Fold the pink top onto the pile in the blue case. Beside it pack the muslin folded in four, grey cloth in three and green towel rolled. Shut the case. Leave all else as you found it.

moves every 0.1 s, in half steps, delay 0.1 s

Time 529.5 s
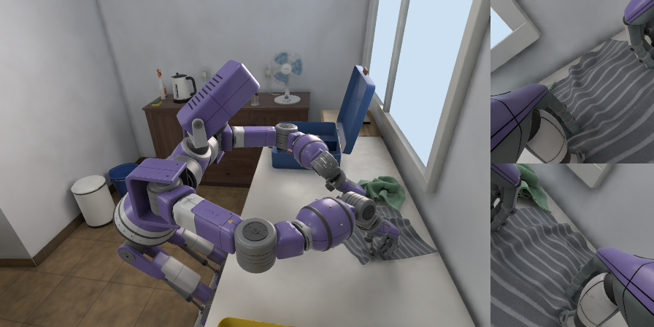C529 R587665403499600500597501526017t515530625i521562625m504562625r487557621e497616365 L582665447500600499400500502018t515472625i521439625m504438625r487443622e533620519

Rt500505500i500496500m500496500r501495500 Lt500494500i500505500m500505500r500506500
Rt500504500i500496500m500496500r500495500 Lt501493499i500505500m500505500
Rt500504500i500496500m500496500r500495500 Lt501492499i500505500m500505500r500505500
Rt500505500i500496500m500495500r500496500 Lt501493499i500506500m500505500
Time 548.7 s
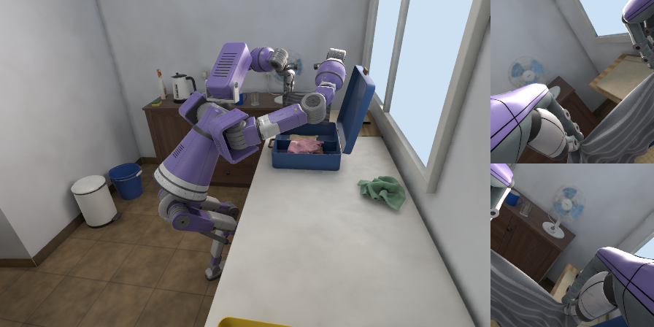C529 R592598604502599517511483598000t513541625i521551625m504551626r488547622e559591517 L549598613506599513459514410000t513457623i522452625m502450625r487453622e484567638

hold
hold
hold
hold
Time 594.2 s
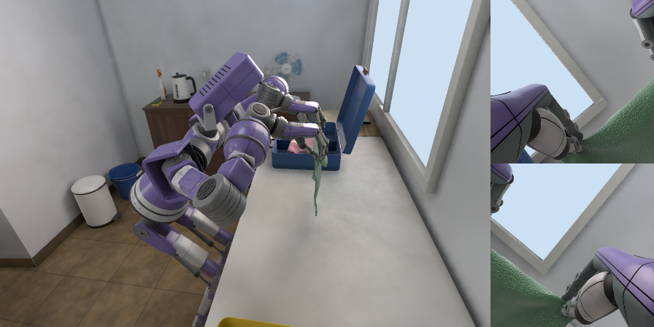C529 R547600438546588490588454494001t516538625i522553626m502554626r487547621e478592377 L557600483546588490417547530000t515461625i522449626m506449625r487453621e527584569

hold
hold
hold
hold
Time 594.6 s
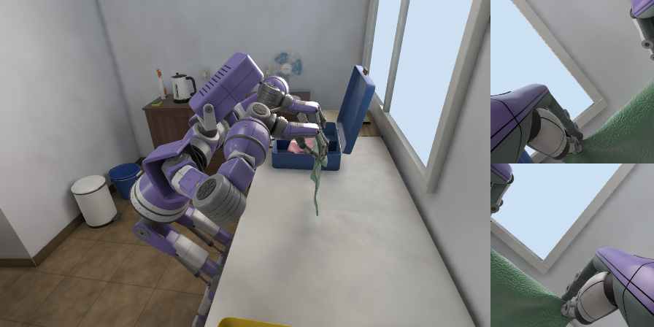C529 R547600438546588490588454494001t516538625i522553626m502554626r487547621e478592377 L557600483546588490417547530000t515461625i522449626m506449625r487453621e527584569

hold
hold
hold
hold
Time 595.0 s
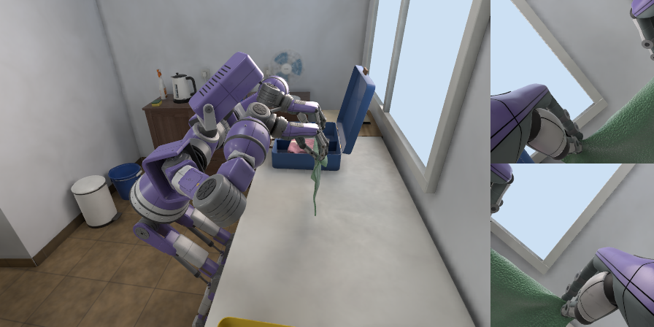C529 R547600438546588490588454494001t516538625i522553626m502554626r487547621e478592377 L557600483546588490417547530000t515461625i522449626m506449625r487453621e527584569

hold
hold
hold
hold
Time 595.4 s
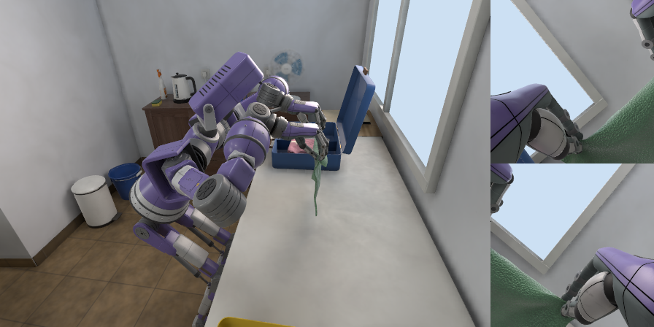C529 R547600438546588490588454494001t516538625i522553626m502554626r487547621e478592377 L557600483546588490417547530000t515461625i522449626m506449625r487453621e527584569

hold
hold
R498502499501500503500 L498502499501500503500
R496504501502500507500 L496504501502500507500
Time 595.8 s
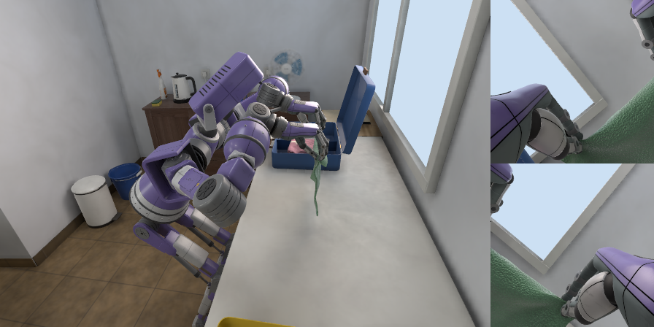C529 R547600438546588490588454494001t516538625i522553626m502554626r487547621e478592377 L557600483546588490417547530000t515461625i522449626m506449625r487453621e527584569

R494508500503500511500 L493508502503500511500
R493510502504500514500 L493510502502500513500
R494510500504500514500 L493510502502500513500
R494512500504500514500 L493510502504500514500
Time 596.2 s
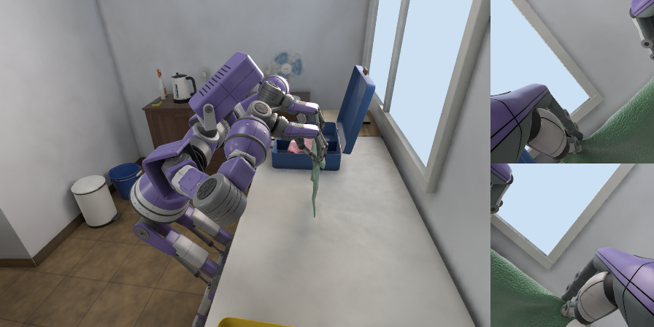C529 R546601439538592492592461493001t516538625i522553626m502554626r487547621e478592377 L555602483538592491413539531000t515461625i522449626m506449625r487453621e527584568

R491512501504500514500 L493512502503500516500
R491512501503500516500 L493512502503500516500
R493510502502500515500 L493510502504500514500
R493510502502500515500 L493510502504500514500
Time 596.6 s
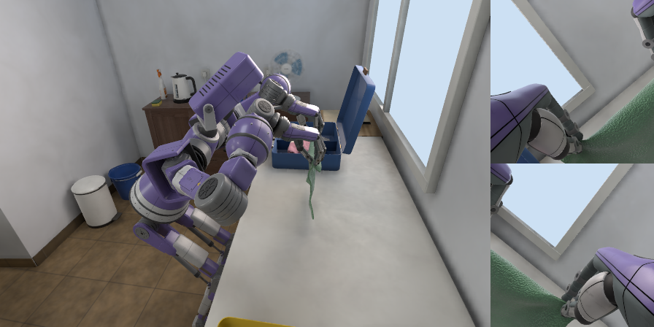C529 R544604439528596495595471492001t516538625i522553626m502554626r487547621e479592378 L553604484528596494410529532000t515461625i522449626m506449625r487453621e528584567

R494510500504500514500 L493512502504500514500
R494512500504500514500 L493512502503500516500
R494512500504500514500 L494510500503500516500
R493512502502500513500 L494510500502500513500e499494497
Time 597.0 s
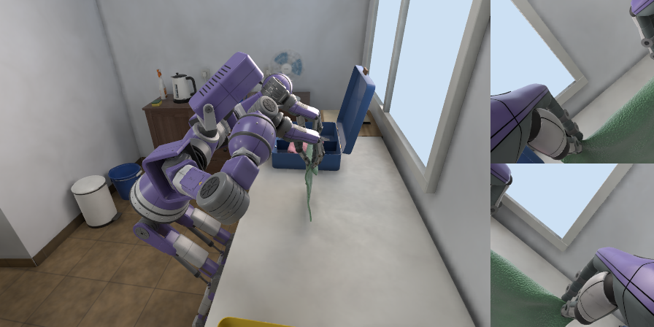C529 R542606439520598496598480492001t516538625i522553626m502554626r487547621e480592378 L552607484520598496408520533000t515461625i522449626m506449625r487453621e528585567

R494510500503500511500 L494510500503500511500
R496508501501500509500 L495508503501498509500
hold
R500500500499500502500
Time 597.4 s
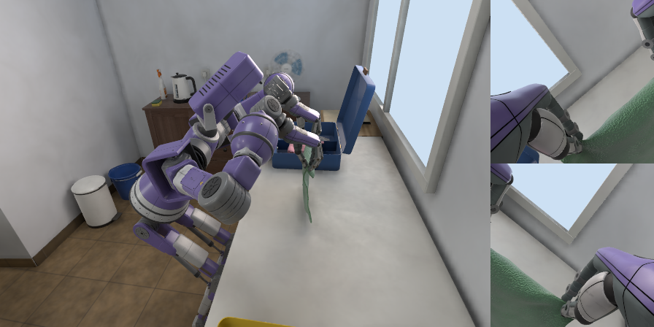C529 R541609440511599498599489491001t516538625i522553626m502554626r487547621e481592379 L550609484511599498406511532000t515461625i522449626m506449625r487453621e528584566

hold
hold
hold
hold
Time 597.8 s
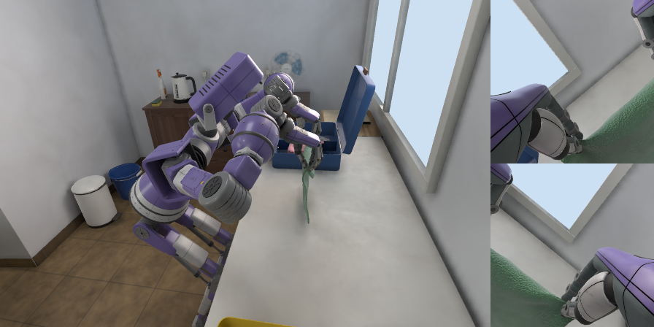C529 R541608440511599498599489491001t516538625i522553626m502554626r487547621e481592379 L550609484511599498406511532000t515461625i522449626m506449625r487453621e528584566

hold
hold
hold
hold
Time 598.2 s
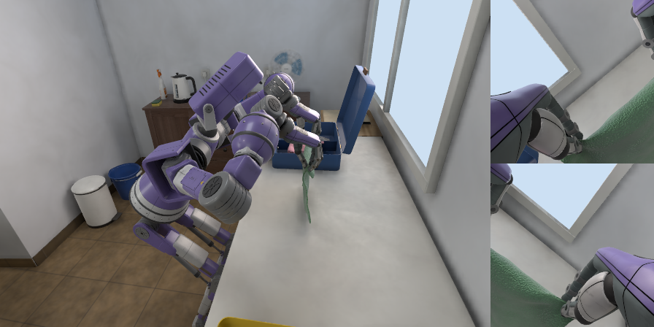C529 R541608440511599498599489491001t516538625i522553626m502554626r487547621e481592379 L550609484511599498406511532000t515461625i522449626m506449625r487453621e528584566

hold
hold
hold
hold
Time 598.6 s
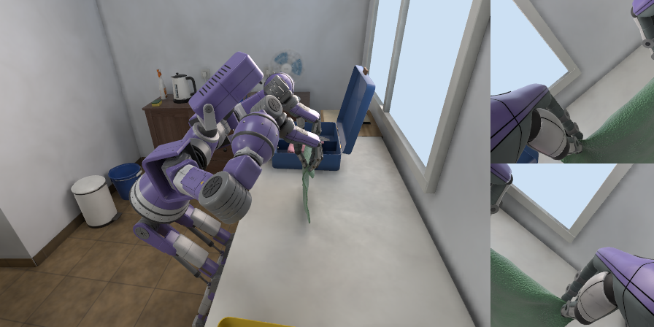C529 R541608440511599498599489491001t516538625i522553626m502554626r487547621e481592379 L550609484511599498406511532000t515461625i522449626m506449625r487453621e528584566

hold
R514506496 L516504497
R531510493e507504504 L531510493
R547518490499502502500e513508506 L547516490502502501500
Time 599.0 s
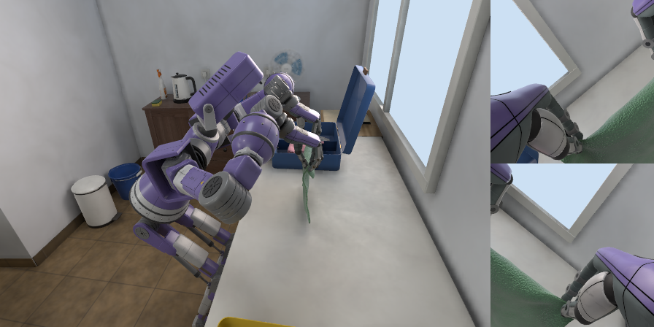C529 R541609439511599498599489491001t516538625i522553626m502554626r487547621e481592379 L551609484511599498406511532000t515461625i522449626m506449625r487453621e528585566

R552520489e515510507 L554520489
R554526488e517516507 L556522488
R554530488e515516507 L554528488
R552534489501500498500 L552532489
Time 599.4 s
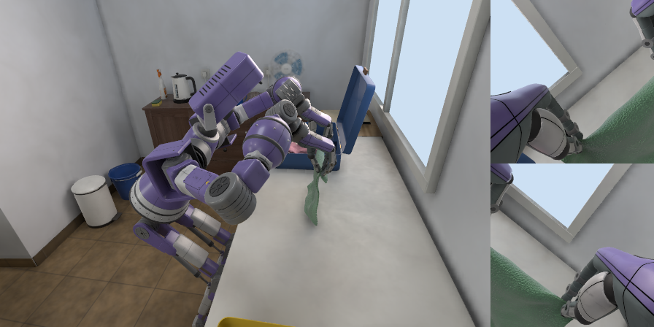C529 R552613437510599498599490491001t516538625i522553626m502554626r487547621e484594381 L561613482510599498406510533000t515461625i522449626m506449625r487453621e530588564

R547536490 L549536490499500497500
R547538490499500496500 L547540492
R545540489 L545540491499500497500
R543542490 L543542490499500496500
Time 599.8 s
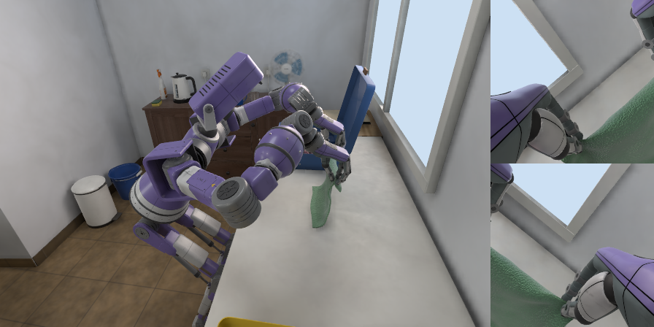C529 R563621435511599497599488491001t516538625i522553626m502554626r487547621e488600382 L573621479511599498406511533000t515461625i522449626m506449625r487453621e533594561

R543544490501500498500 L543544490
R541544490499500496500 L543544490499500497500
R541544490 L543544490499500497500e505516491
R543544490 L542544492e506516487
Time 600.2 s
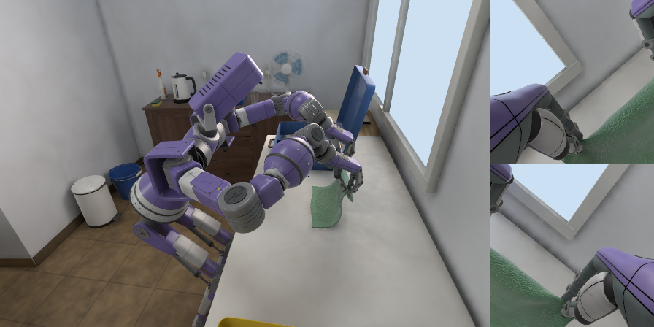C529 R572631433513599497599487491001t516538625i522553626m502554626r487547621e490605384 L582630477513599498407513533000t515461625i522449626m506449625r487453621e535599559

R543542490499500497500 L540542492499500497500
R541546490499500496500e513520510 L540546492499500497500
R543542490 L543542490499500496500
R541544490 L542544492499500496500
